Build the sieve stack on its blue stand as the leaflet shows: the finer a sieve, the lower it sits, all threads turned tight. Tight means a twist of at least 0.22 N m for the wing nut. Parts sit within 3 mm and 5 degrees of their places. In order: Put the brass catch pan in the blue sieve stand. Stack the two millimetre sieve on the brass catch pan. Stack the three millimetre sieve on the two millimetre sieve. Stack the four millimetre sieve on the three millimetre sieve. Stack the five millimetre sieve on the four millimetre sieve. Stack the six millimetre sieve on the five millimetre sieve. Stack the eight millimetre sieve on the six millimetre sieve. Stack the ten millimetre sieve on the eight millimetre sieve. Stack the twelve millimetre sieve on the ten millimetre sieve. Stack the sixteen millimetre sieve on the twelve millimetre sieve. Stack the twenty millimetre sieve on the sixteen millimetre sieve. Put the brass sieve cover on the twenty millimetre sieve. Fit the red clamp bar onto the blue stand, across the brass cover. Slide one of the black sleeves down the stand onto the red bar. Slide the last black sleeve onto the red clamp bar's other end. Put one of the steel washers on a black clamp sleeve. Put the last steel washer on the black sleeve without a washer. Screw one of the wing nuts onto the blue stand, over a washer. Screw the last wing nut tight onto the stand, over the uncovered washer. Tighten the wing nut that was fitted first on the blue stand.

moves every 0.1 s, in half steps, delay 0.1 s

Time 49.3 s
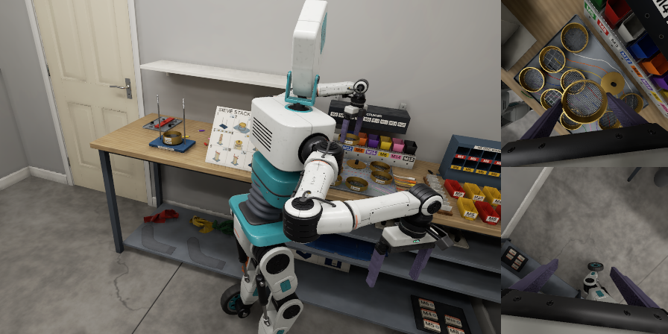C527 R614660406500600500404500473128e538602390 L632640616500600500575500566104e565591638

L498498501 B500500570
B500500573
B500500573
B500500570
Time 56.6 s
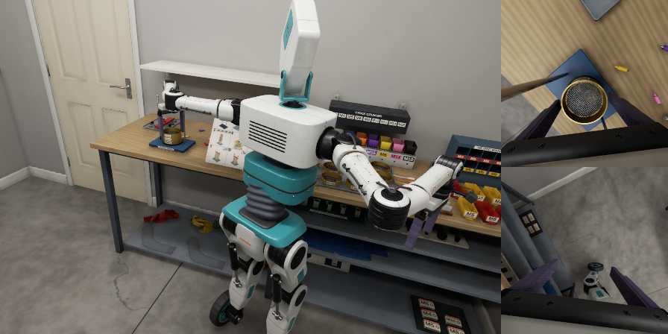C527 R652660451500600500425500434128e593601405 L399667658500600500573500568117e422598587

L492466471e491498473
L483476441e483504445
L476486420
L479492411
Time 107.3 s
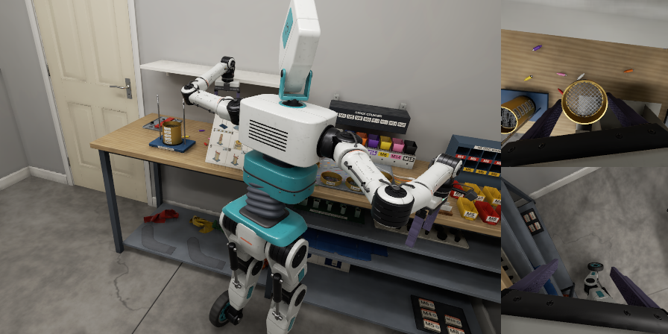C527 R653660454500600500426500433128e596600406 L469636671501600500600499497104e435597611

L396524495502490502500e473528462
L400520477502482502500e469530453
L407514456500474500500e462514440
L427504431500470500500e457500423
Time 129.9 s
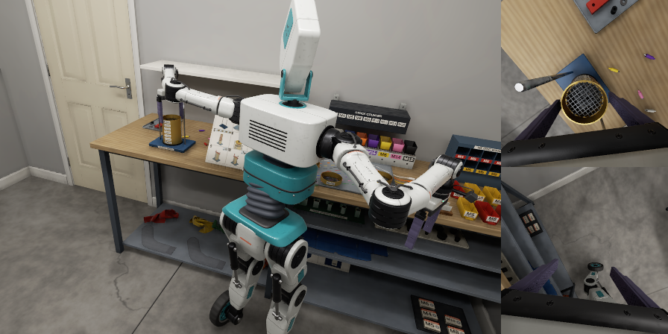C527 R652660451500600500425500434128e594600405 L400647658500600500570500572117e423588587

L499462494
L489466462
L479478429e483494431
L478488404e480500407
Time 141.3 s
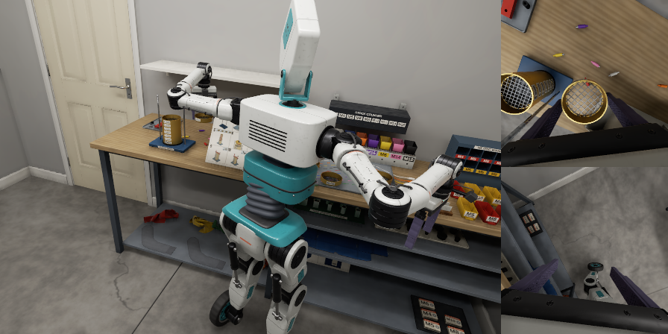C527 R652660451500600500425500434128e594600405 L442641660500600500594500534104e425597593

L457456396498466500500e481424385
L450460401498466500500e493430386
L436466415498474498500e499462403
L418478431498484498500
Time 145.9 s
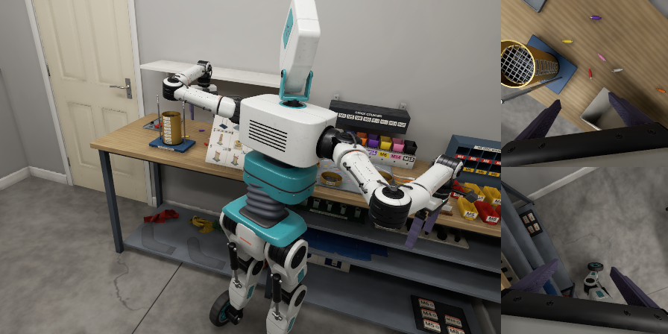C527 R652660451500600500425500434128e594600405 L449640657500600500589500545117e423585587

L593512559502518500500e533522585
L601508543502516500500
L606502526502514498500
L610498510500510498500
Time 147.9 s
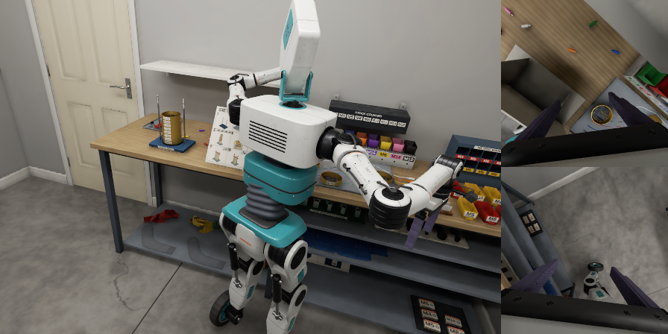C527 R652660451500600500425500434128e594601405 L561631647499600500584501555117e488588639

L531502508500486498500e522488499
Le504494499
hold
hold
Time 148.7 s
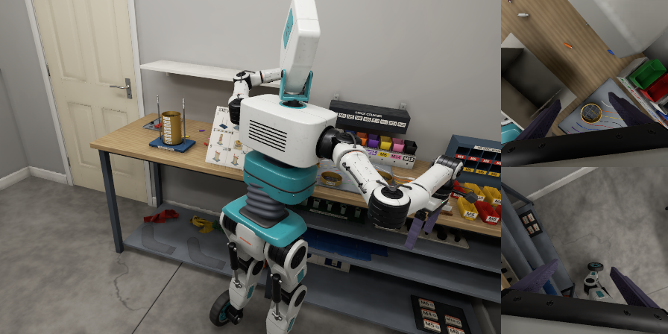C527 R651660449500600500423500436128e591600404 L569631647500600500580500560117e497584640

R500500498 L502500498 B500500459
R498500498 B500500449
R498500498 L502500498 B500500440
B500500433
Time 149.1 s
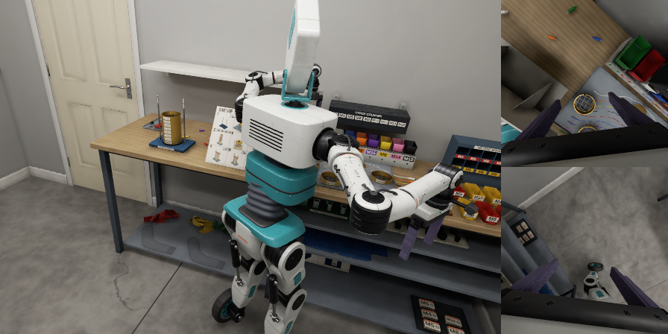C527 R640660432500600500415500448128e574600397 L589631640500600500588500548117e517584643

B500500428
L502500500 B500500425
R500500498 B500500424
B500500424
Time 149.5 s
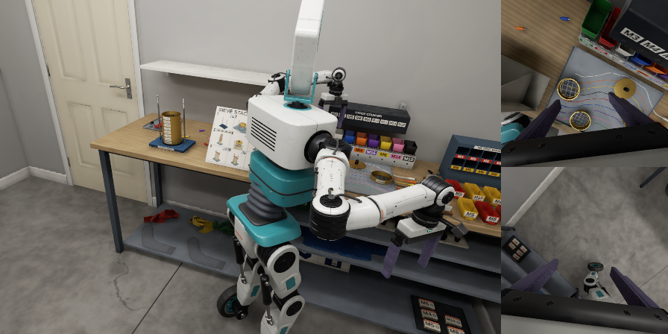C527 R622660412500600500406500466128e554600391 L613631627500600500596500530117e539584644

B500500427
B500500432
B500500438
R501500502 B500500446
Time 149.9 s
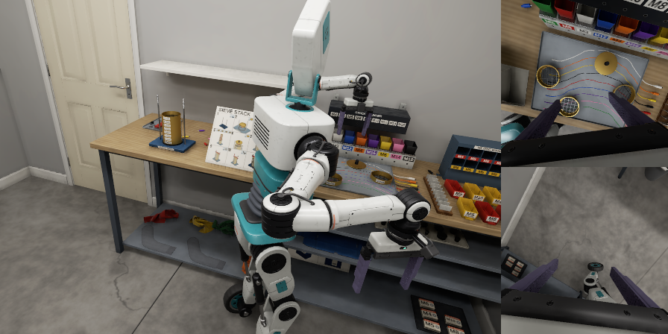C527 R598660395500600500401500487128e526600390 L636631607500600500600500508117e568584640

L498498501 B500500457
B500500468
R501500502 L499500503 B500500479
B500500491
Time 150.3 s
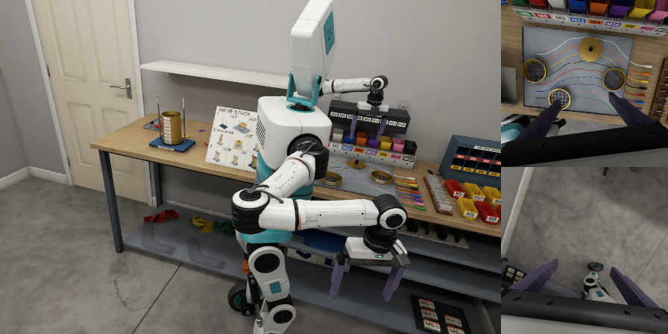C527 R583660388500600500400500499128e509600392 L646631594500600500600500496117e585584634

R503500501 L499502503
hold
R500500500
hold
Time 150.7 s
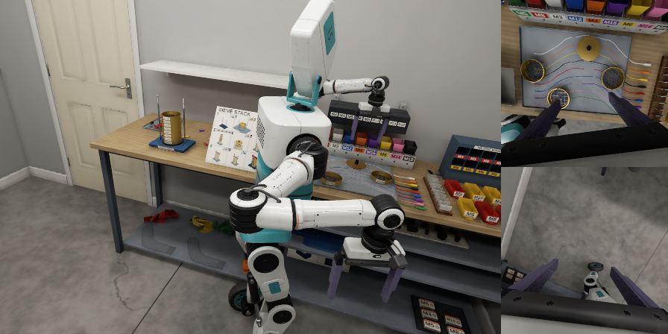C527 R583660388500600500400500500128e508600392 L647631593500600500600500495117e586584633

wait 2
L513516501500492500500
L527536501500484500500
L543556503500476500500
L553570503500470500500
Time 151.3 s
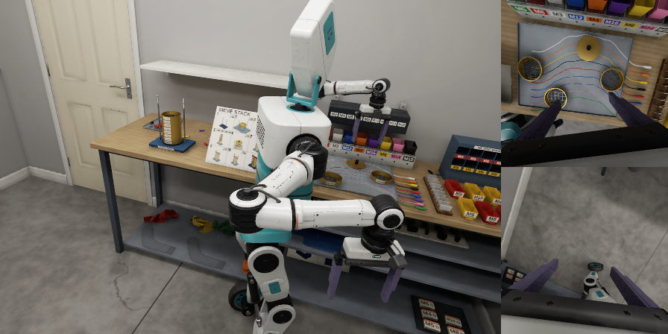C527 R582660388500600500400500500128e508600392 L649635593500600500600500501117e588585632

L560578503500466500500
L563580504502464499500
L563578504501464497500
L564578503501464497500
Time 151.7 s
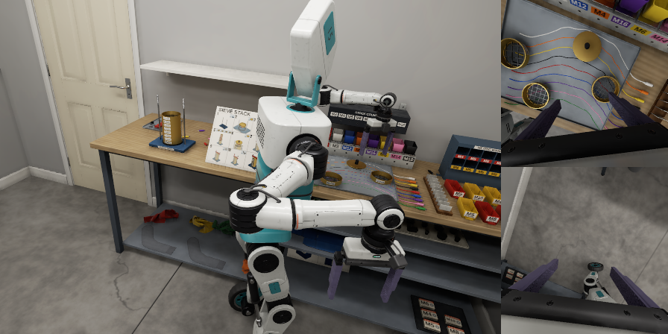C527 R583660388500600500400500500128e508600392 L664653594499600500596501529117e597593624

L564578503501466497500
L562572502501468497500
L549558501501474497500
L534542501502480499500
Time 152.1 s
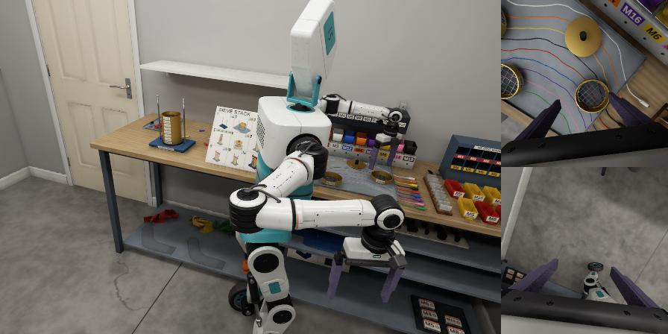C527 R583660388500600500400500500128e508600392 L677669595499600500586501552117e605600613

L518520502
L506506501
hold
L500500500499500498500
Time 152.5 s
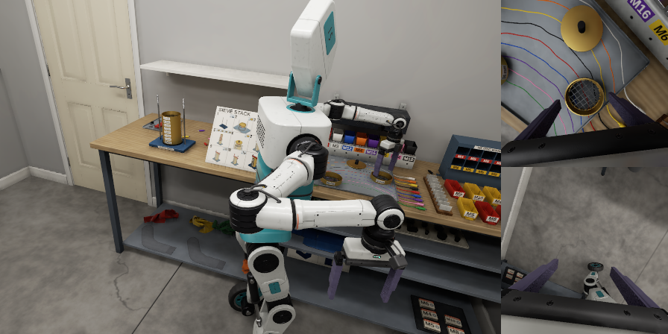C527 R583660388500600500400500500128e508600392 L680673595499600500582500557117e607602609

hold
L500502500
L500516500
L500530500500498500500
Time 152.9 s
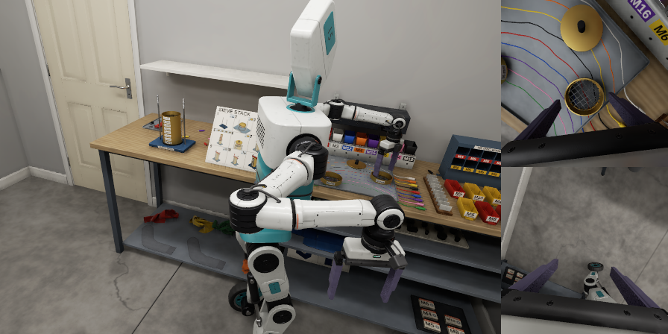C527 R583660388500600500400500500128e508600392 L680674595500600500582500557117e606602610

L502538499
L502536499
L500522500
hold
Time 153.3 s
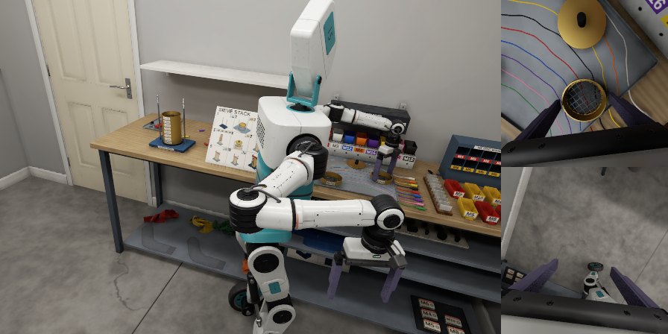C527 R583660388500600500400500500128e508600392 L680681595500600500581500558117e607605609

hold
L500500500500500500476
hold
hold
hold
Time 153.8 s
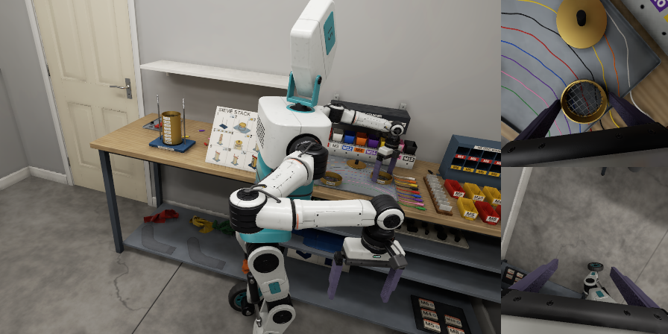C527 R583660388500600500400500500128e508600392 L680682595500600500581500558105e607606609

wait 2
L500496500
L500480500
L498458501500502500500
L493434500500508500500
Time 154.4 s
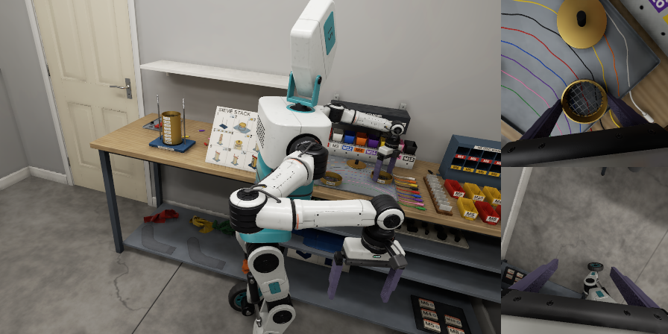C527 R583660388500600500400500500128e508600392 L680679595500600500582500558105e606604609

L484416498500514500500
L474408498500524500500
L463410498501532502500
L453414498499534503500
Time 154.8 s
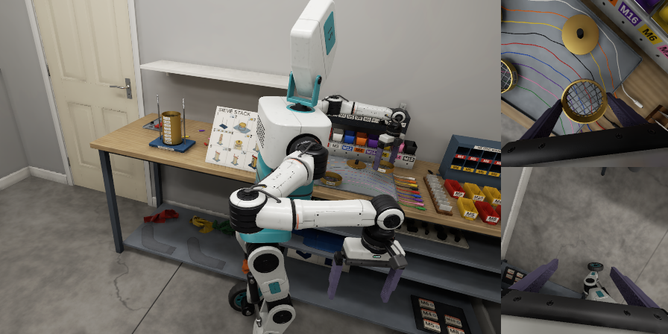C527 R583660388500600500400500500128e508600392 L677664594501600500587499548105e604597614

L444418499498536501500
L434424498498536501500
L427428498499536503500
L424434498499534503500
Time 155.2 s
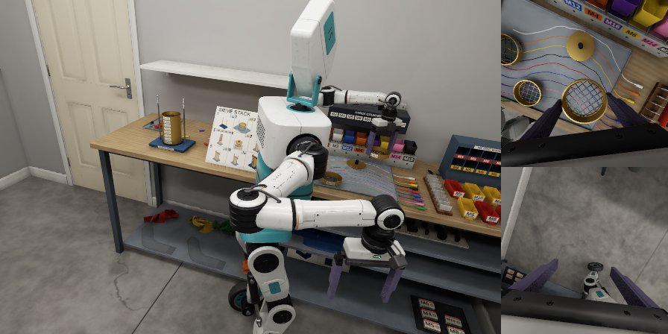C527 R583660388500600500400500500128e508600392 L665646594501600500597499523105e596590624

L426442497501532502500e459476537
L437456496501528502500e467478527
L456468495499520503500
L477484498
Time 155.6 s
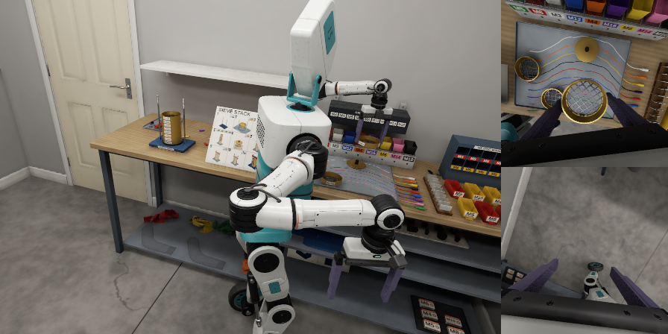C527 R583660388500600500400500500128e508600392 L650633594501600501600499499105e588585632

L493494500498502501500
hold
hold
B500500501
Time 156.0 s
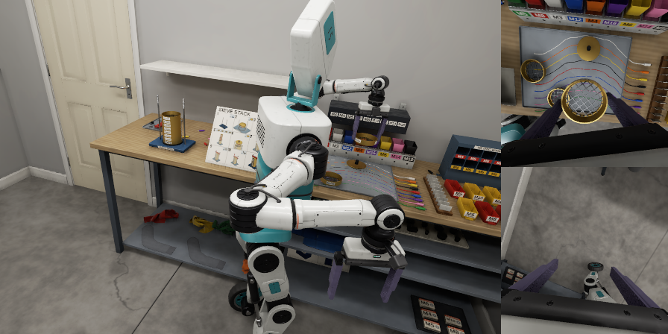C527 R583660388500600500400500500128e508600392 L647631593500600500600500495105e586584633

B500500506
B500500517
L500500500 B500500529
R501500502 B500500541
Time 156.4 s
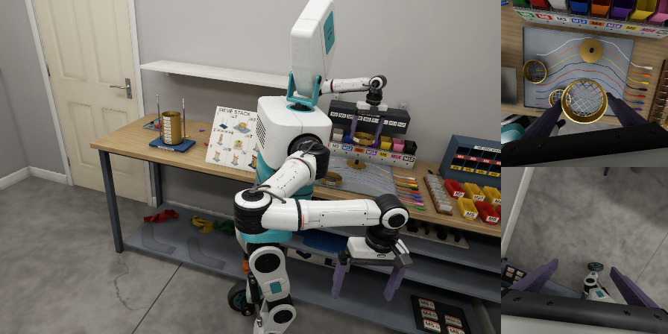C527 R587660390500600500400500496128e511600392 L644631597500600500600500499105e584584634

L498500501 B500500551
R503500501 B500500559
L499500503 B500500566
B500500572
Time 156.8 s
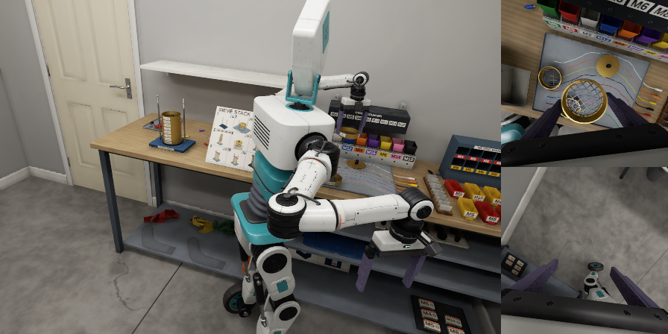C527 R606660400500600500402500480128e529600389 L629631614500600500599500515105e565584641

B500500576
B500500577
B500500576
B500500574
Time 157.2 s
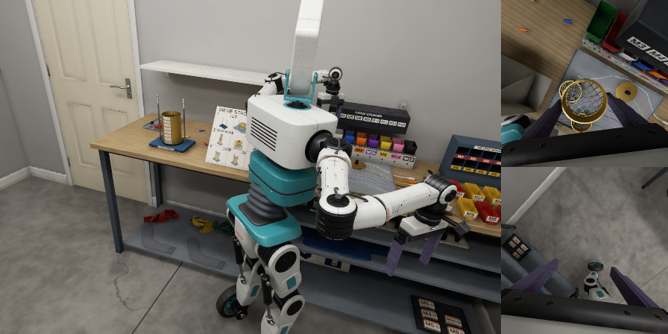C527 R633660423500600500410500456128e565600393 L600631636500600500592500540105e528584645

B500500570
B500500564
B500500556
B500500546
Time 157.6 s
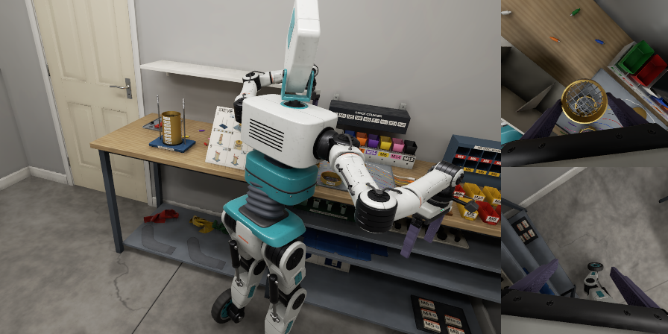C527 R649660445500600500421500439128e587600402 L574631646500600500582500557105e502584641

B500500535
L502498498 B500500524
R498500498 B500500513
L502498498
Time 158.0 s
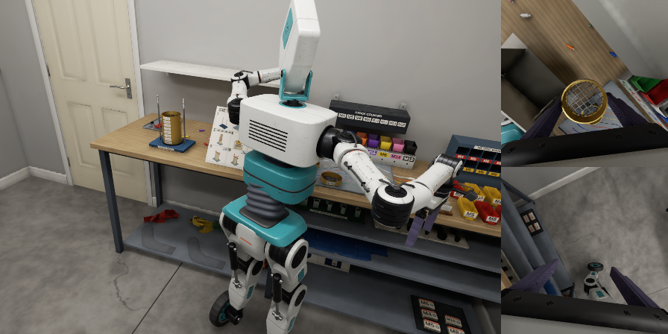C527 R653660454500600500426500433128e595600406 L564631649500600500577500563105e493584638

hold
hold
hold
L496496499500502500500
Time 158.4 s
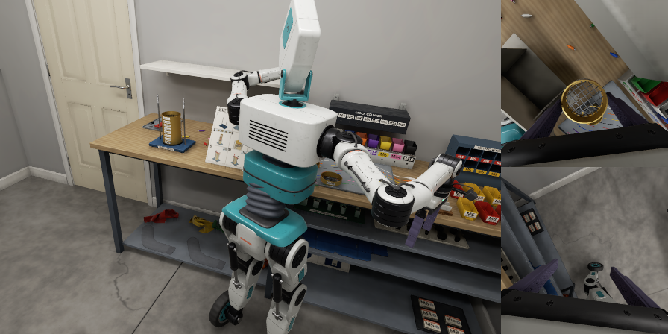C527 R653660454500600500426500433128e596600406 L564631649500600500577500563105e492584638

L482484495500508500500e484488498
L465470493500516500500e467476493
L438460493500524500500e443470488
L418456496500532500500e428476483
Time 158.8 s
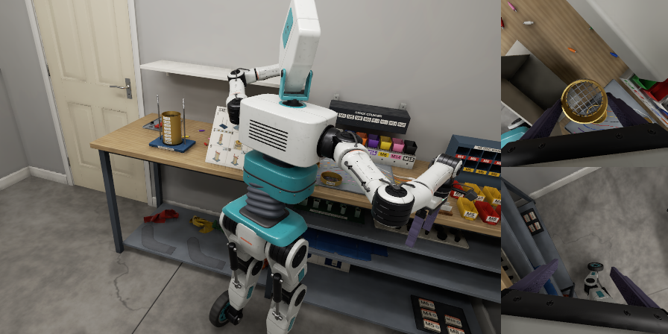C527 R653660454500600500426500433128e596600406 L558627648500600500583500556105e488581637

L404462504498536500500e420492482
L397476511498534502500
L394488519500526502500
L395498525500518502500
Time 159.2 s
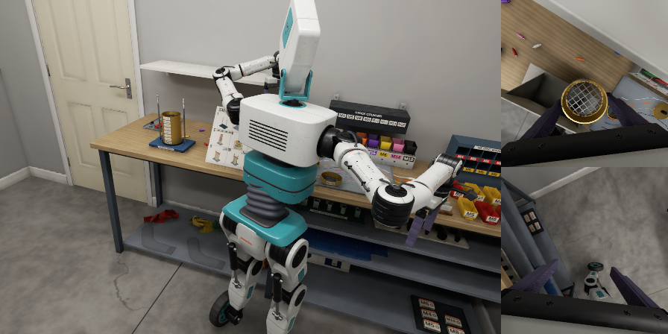C527 R653660454500600500426500433128e596600406 L537620649501600500594499534105e471580634

L397508529500514502500
L398518531500512502500
L400524534500510502500
L404528536500508500500
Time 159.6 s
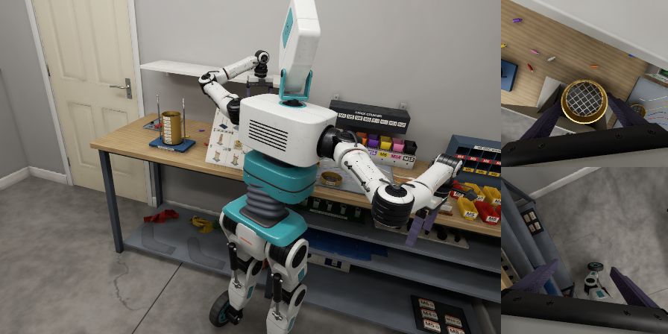C527 R653660454500600500426500433128e596600406 L515623656501600499597500524105e455586627

L405532538502508500500
L405536540502508502500
L407536541500508502500
L407538539500508502500
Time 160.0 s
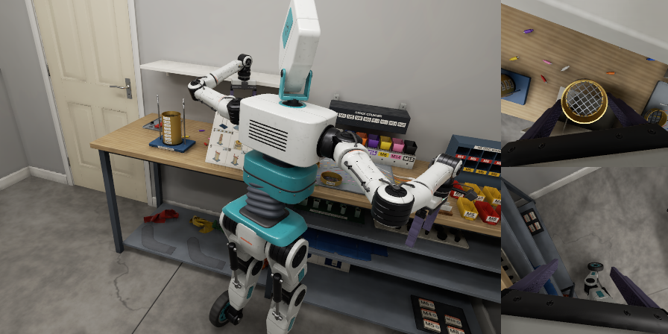C527 R653660454500600500426500433128e595600406 L494630664500600499598500518105e443592619

L404536534502508500500
L401534528502510500500
L400530520502510500500
L399526511502510502500e473518464
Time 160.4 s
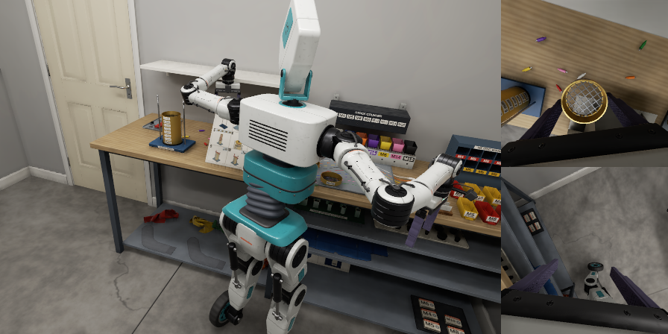C527 R653660454500600500426500433128e595600406 L472638671501600499599499511105e436596612

L397518497502502502500e473520462
L398510477500492502500e470522455
L410496452500486500500e464514442
L425484432500482500500e460502427
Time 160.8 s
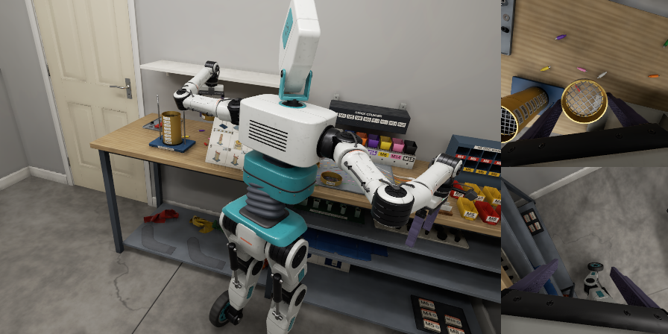C527 R653660454500600500426500433128e596600406 L450641668500600500599500512105e430600603

L444472415500480502500e460486417
L459464407498480500500e464474414
Re502498500 L462462405498480500500e471462409
L455464408498480500500e478450402
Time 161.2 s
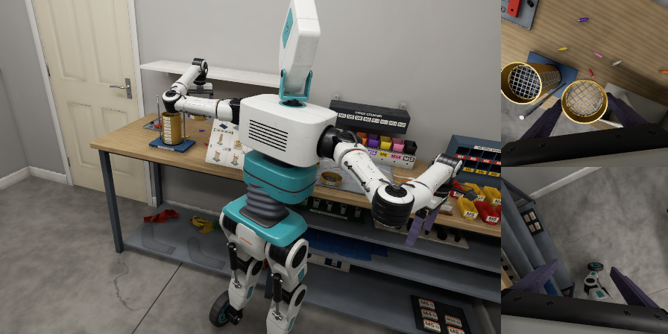C527 R653660454500600500426500433128e596600406 L438635650500600501596500526105e421598585

L444466417498476500500e487446399
L432472427498472500500e498436405
L415482447498470500500e505444426
L402492467500468500500
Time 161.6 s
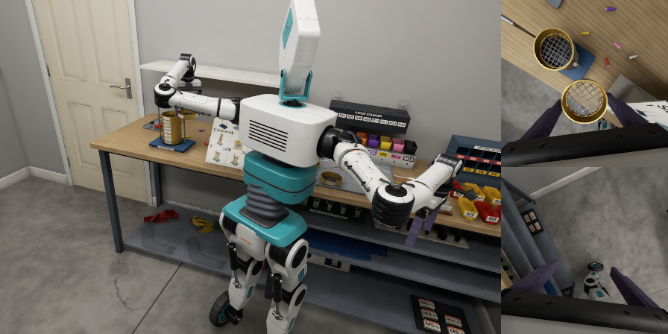C527 R653660454500600500426500433128e595599406 L422628632500600500588500547105e419584560

L397502489500468500500
L396510507500468502500
L410512523500470502500
L428512538500474502500e505484547
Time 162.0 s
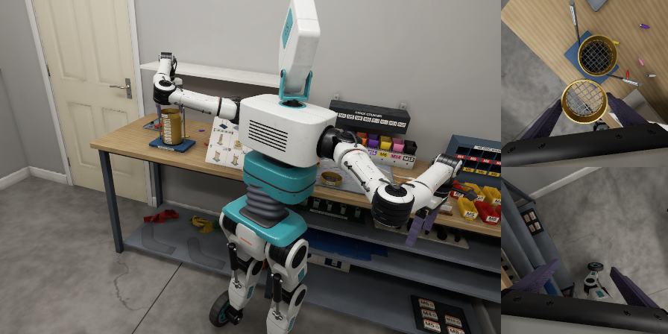C527 R653660454500600500426500433128e595599406 L403629631501600500576499565105e419582560

L460508565500484502500e510478568
L490506583
L511504589
L520504580
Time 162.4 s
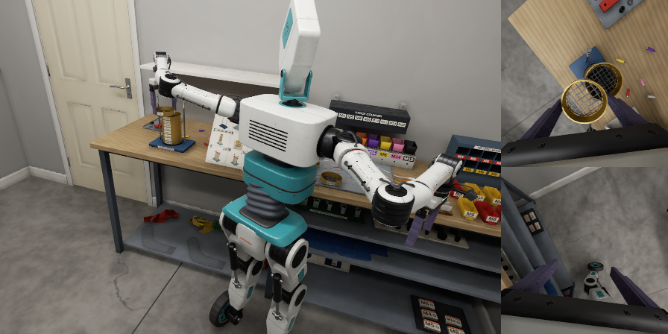C527 R653660454500600500426500433128e595599406 L395631645501600499569500572105e421579575

L521506562502500502500
L516508545
L510514530
L506524515
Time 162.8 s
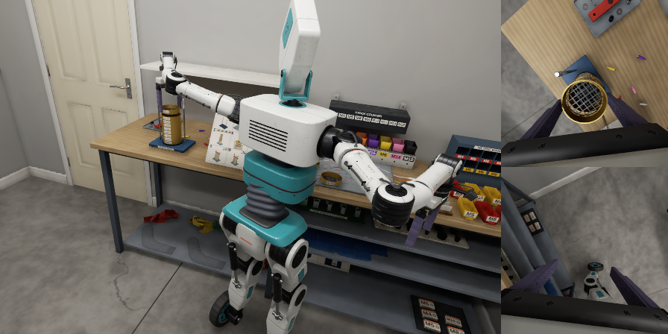C527 R653660454500600500426500433128e596599406 L399633658500600500569500572105e424580589

L503524505
L502520500
L500510500
hold
